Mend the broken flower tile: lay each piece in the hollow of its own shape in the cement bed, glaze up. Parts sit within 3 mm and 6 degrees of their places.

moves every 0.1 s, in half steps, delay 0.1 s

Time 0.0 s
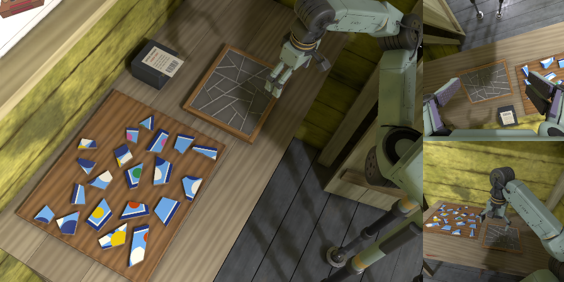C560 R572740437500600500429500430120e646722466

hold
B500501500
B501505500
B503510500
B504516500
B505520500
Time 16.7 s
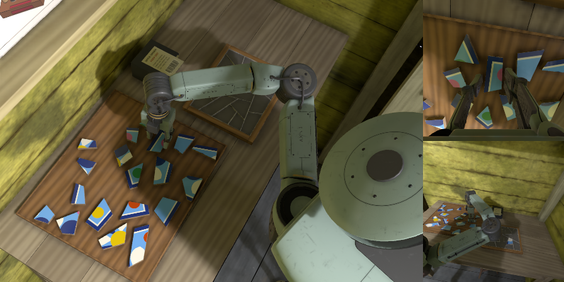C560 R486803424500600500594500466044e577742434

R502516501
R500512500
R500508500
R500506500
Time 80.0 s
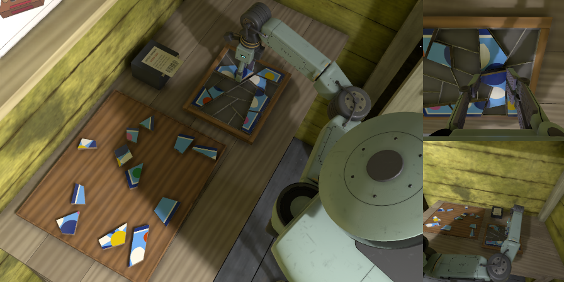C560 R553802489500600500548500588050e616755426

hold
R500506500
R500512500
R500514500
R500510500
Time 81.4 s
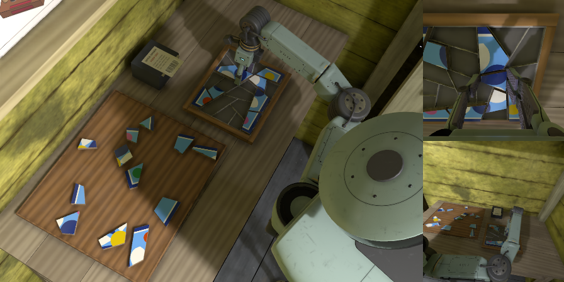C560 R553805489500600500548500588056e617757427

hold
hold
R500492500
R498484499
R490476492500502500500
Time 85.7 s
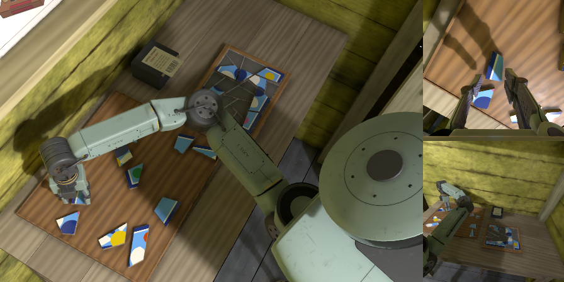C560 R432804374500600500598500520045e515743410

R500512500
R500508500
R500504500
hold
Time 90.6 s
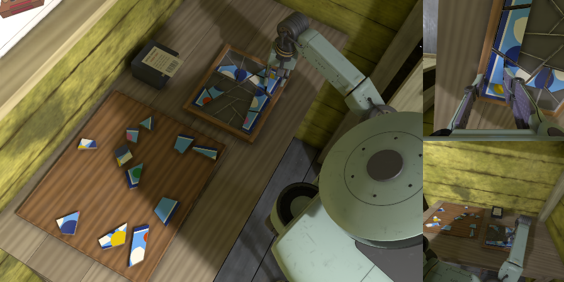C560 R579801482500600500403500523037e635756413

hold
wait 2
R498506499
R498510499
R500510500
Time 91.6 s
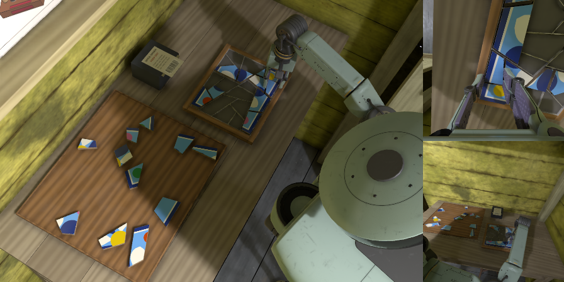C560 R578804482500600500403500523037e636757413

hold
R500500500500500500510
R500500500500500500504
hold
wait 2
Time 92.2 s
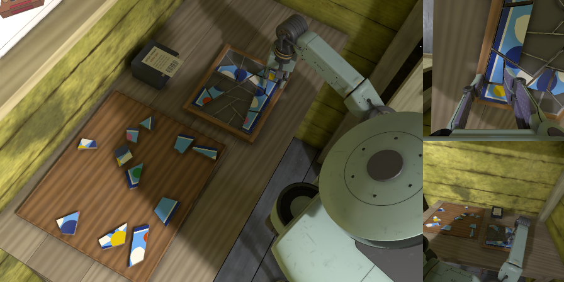C560 R578804482500600500403500523041e636757413

hold
R500492500
R499484497500498500500
R491478490500494500500
R479476477500490500508
R460478456502480501500e502468490
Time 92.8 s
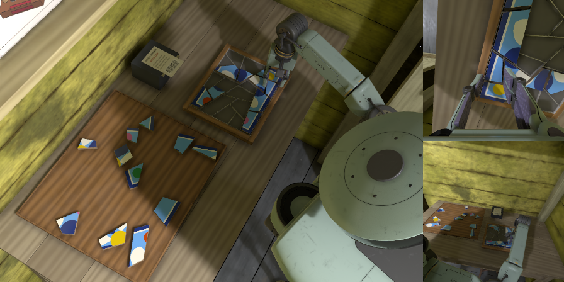C560 R577800480500600500402500520041e635755413

R440482435500470500500e501458487
R424488415500462500500e498474495
R415494405500456500500e491490505
R412500402498454499500e487496512
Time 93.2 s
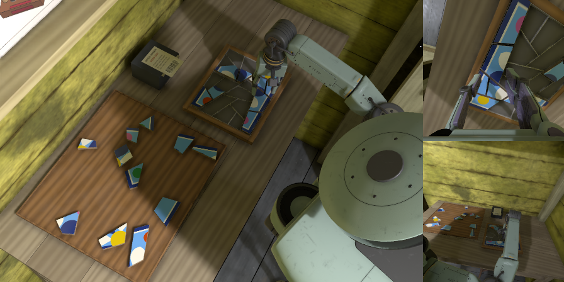C560 R564797465500600501400500497049e635749412

R409500399497454501500
R410500401497454501500
R410500401497454501500
R409500399500454500500
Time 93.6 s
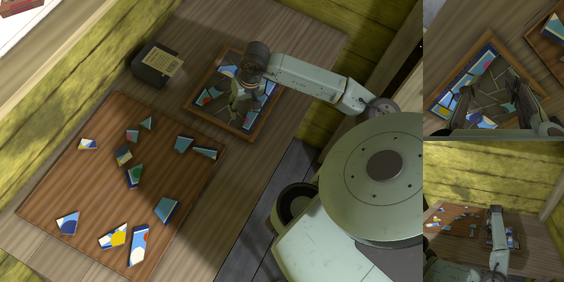C560 R545797444500600501407501463049e629748417

R408500398499454502500
R409500399497454501500
R409500399497452501500e411486544
R410500401499454502500
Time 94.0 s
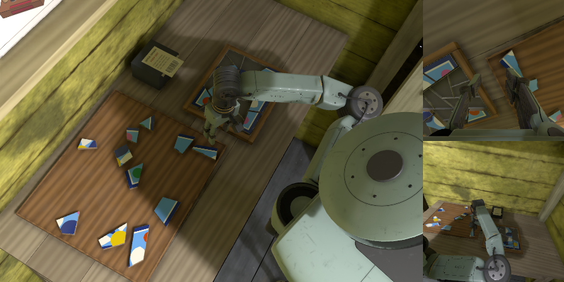C560 R526797422501600500425501434049e613746426

R409500401499454502500
R410500401497454501500
R410500401498454499500
R409500401499454502500e361504519
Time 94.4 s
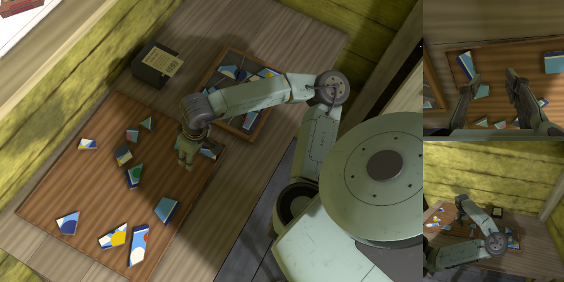C560 R507797401500600500451500413049e587743433

R409500401499454502500
R410500401499454502500
R410500401499454502500
R409500399497454501500
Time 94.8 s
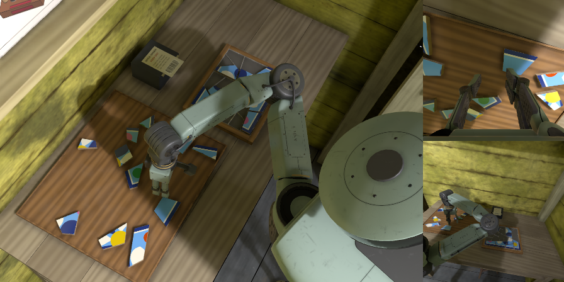C560 R488797379500600501483501401049e556743432

R409502399497454501500
R413506406499458502500
R419510413499460502500
R436514429499468502500
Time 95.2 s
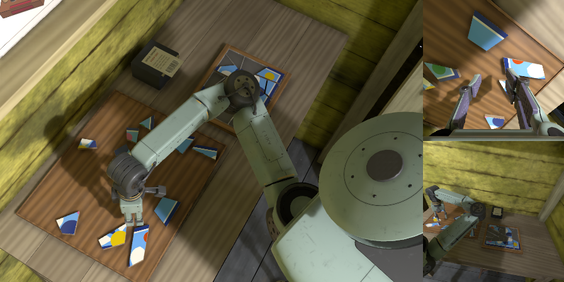C560 R469797358501600500516500401049e529744421

R455516452499478502500
R473516472499486502500
R484516485499492502500
R491514494
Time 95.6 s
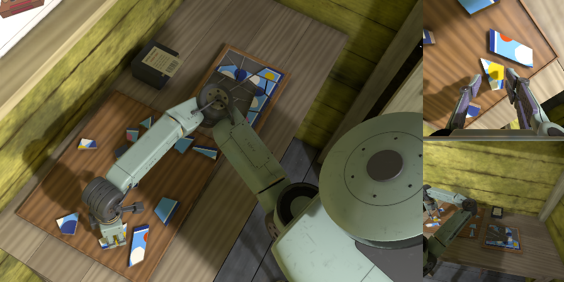C560 R461801348501600500532500405049e520746415

R496512499
R498508499
R500506500
hold
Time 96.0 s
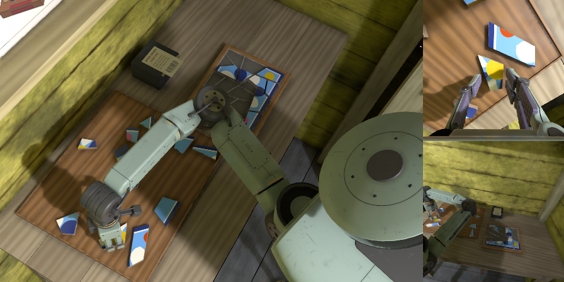C560 R460803348500600500532500405049e519747415

hold
hold
R500508500
R500514500
R500516500
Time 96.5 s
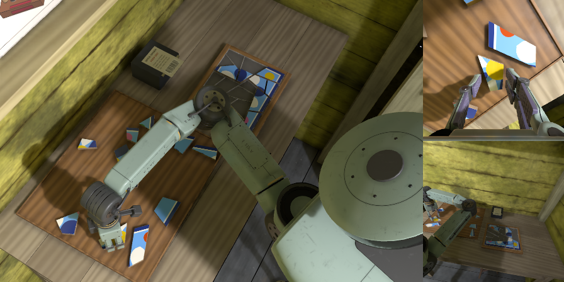C560 R460804348500600500532500405049e519748416

R500512500
R500508500
hold
R500502500
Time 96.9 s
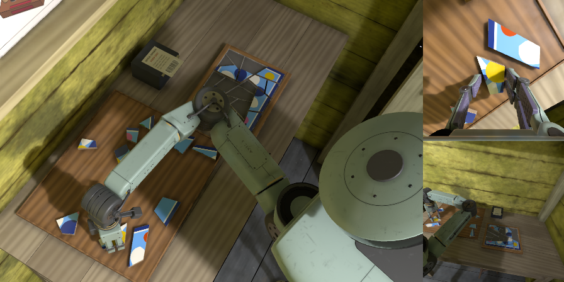C560 R460807348500600500532500405049e519749416

R500500500500500500487
hold
R500500500
hold
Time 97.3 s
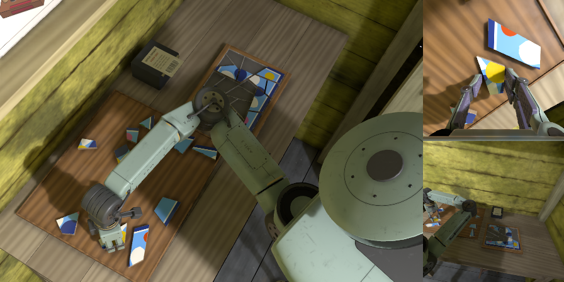C560 R460807348500600500532500405042e519749416

hold
hold
hold
hold
R500492500
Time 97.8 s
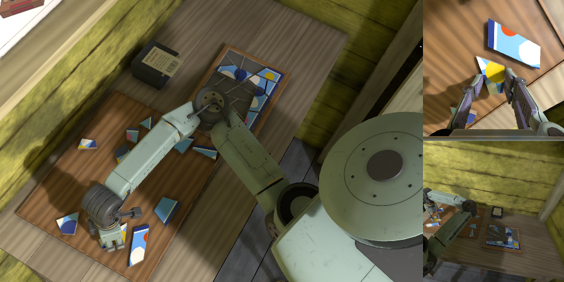C560 R460807348500600500532500405042e519749416

R500484500
R504472506500506500500
R512466518500516500500
R531466541500536500500
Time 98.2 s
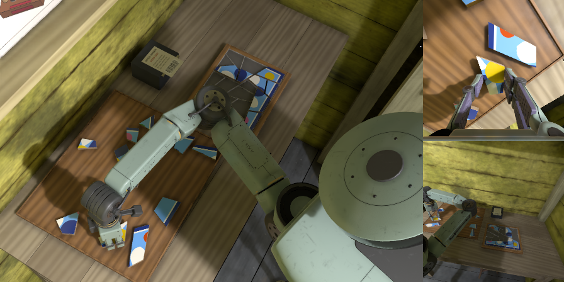C560 R461802349500600500527500404042e521746416

R548470563500558500500
R558478580500574500500e592468544
R564486586501580498500e604468542
R567494590501584498500e611472536
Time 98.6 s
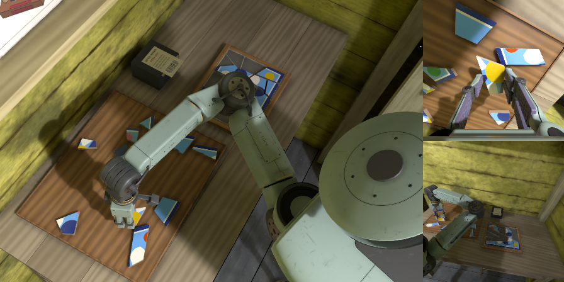C560 R473797365499600500477500403042e540740426

R569498591501586498500
R569500591499584497500e608510531
R567500590500584500500e605524527
R568502592501586498500
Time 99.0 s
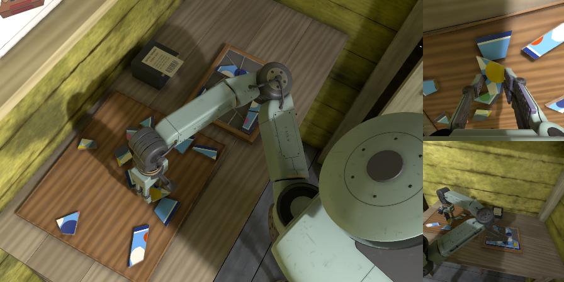C560 R487797385499600500424499435042e564741432

R567500590501586498500
R567500590501586498500
R568500592500586500500
R568500592500584500500
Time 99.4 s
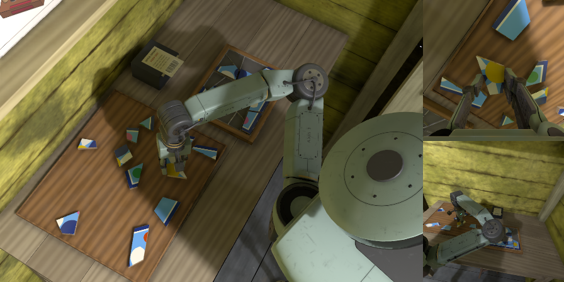C560 R502797404500600500400500494042e588739431

R569498591501584498500
R569498591501586498500e580508478
R569500591501586498500e575520481
R565500589501582498500e565508477
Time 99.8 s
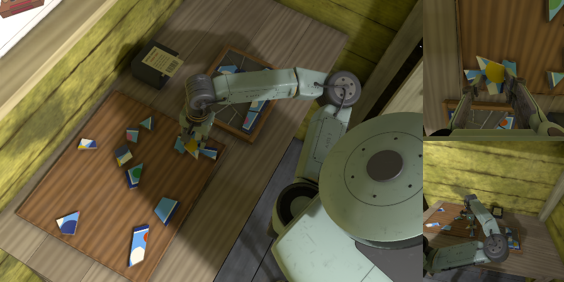C560 R517797424500600499416500555042e607740427

R565500589501584498500
R567500590503584499500
R568500592502584501500
R567498592502584501500
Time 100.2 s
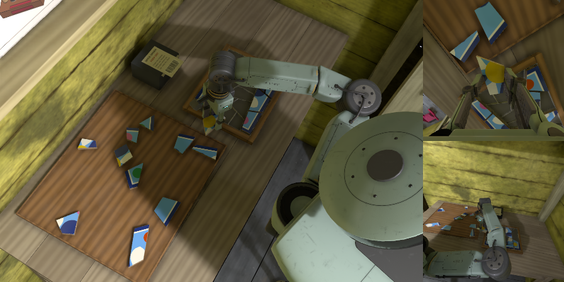C560 R531797444500600500465500594042e619739420

R565500589501584498500
R566502587501582498500e521512491
R563502584502578501500e519524497
R551506570502566501500e512516498
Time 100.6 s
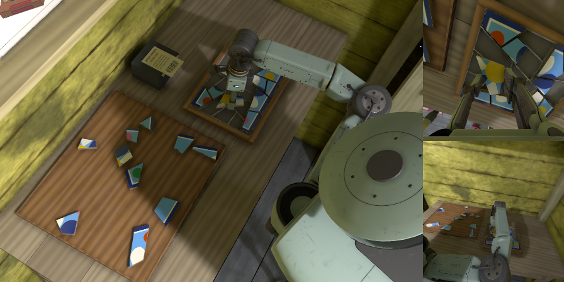C560 R546797463500600499526501597042e624741418

R537510552501548498500
R523512533501532498500
R515512521501520498500
R507512509
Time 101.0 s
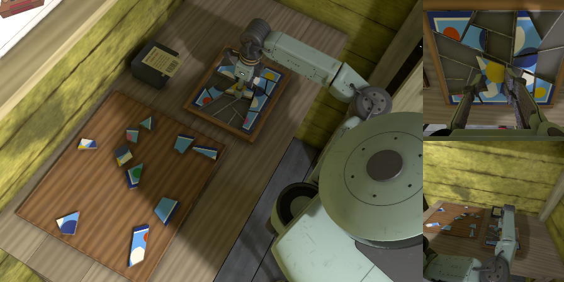C560 R552799471500600499551500586042e624741418

R503510503502502501500
R500508500
R500504500
hold
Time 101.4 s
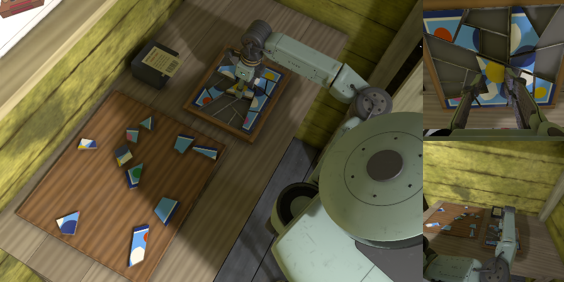C560 R552801472500600500552500585042e625742418

hold
R500500500
hold
R500502500
R498506499
R498512499500502500500
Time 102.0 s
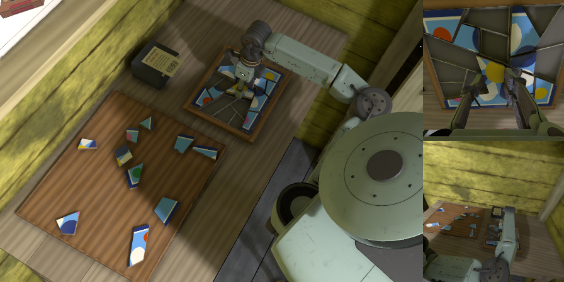C560 R552802472500600500552500586042e625743418

R500514500
R500510500
R500506500
R500504500
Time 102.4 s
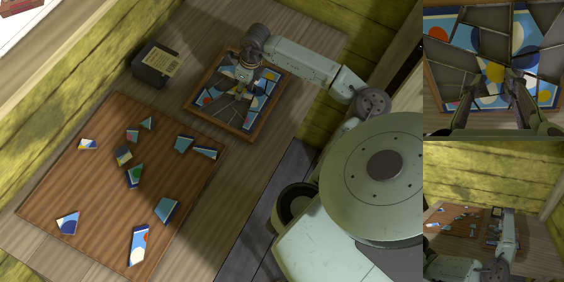C560 R552804472500600500553500585042e625744418

hold
hold
hold
R500500500500500500510
R500500500500500500504
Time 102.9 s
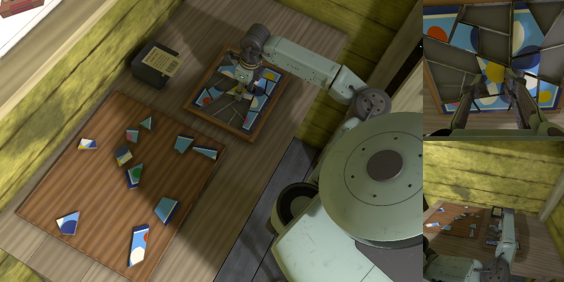C560 R552805472500600500553500585042e625744418

hold
hold
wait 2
R500494500
R499486497
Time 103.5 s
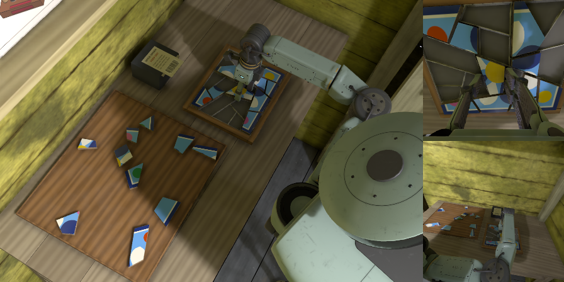C560 R552804472500600500553500585046e625744418

R494478489500498500500
R488474476500494500494
R475474451500488500500
R461478426498484499500
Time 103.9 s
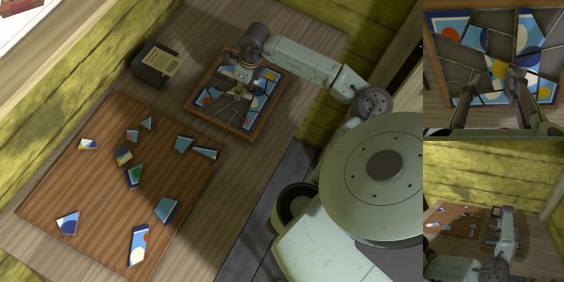C560 R549799466500600500549500587041e625741417

R448484405498480499500
R439490389500478500500
R437496384500476500500e485498509
R437500384498476499500e476524527
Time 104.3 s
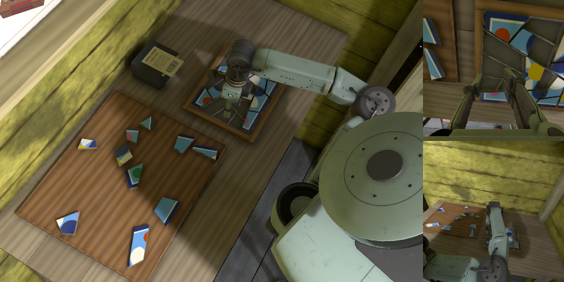C560 R537797444500600501534499594040e623737417

R439506389497476501500e468522530
R444512400497478501500e462504525
R455514419497484501500e464498520
R468516442497488501500e472502517
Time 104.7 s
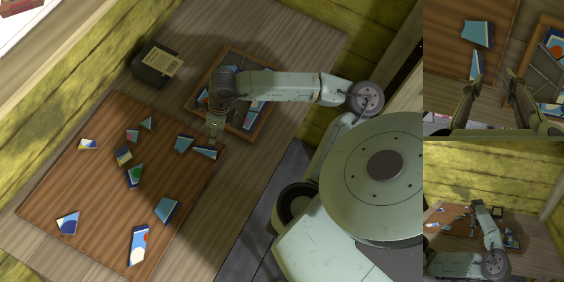C560 R526799423500600500519499598040e616739422

R482518465
R490518481500496500500
R495514491
R497510497
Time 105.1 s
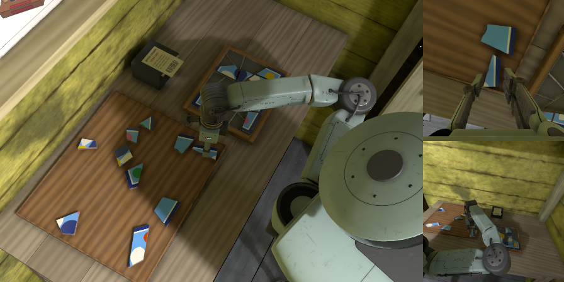C560 R523802417501600501516499599040e613740424

R500508500
hold
R499502502
hold
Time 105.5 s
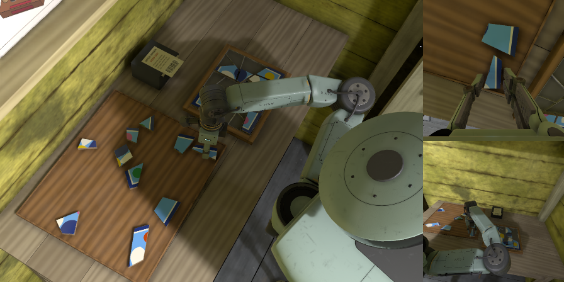C560 R523803417500600500516500599040e613740424

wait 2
R500508500
R500514500
R500514500
R500510500
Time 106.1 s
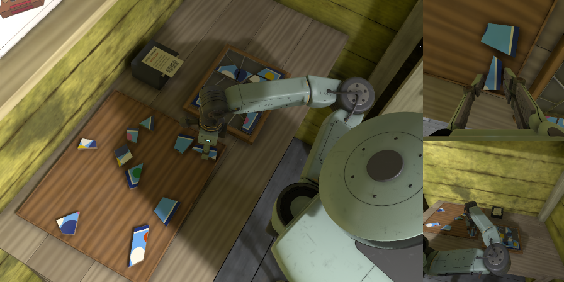C560 R523805418500600500516500599040e613741425

R500508500
R500506500
hold
hold
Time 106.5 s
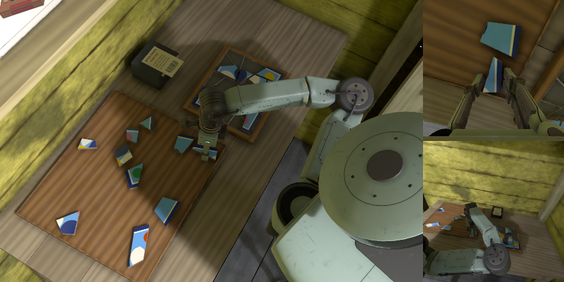C560 R523807418500600500516500599040e612742425

R502500501500500500487
hold
R500500500
hold
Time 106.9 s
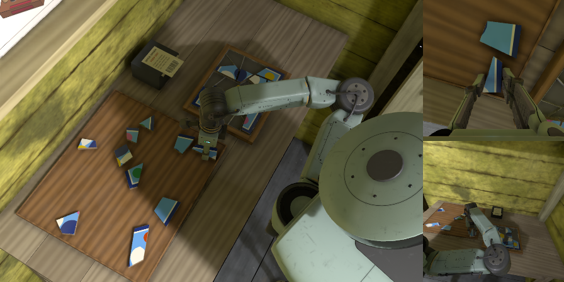C560 R523807418500600500516500599032e613742425

hold
hold
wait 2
R500492500
R499484502
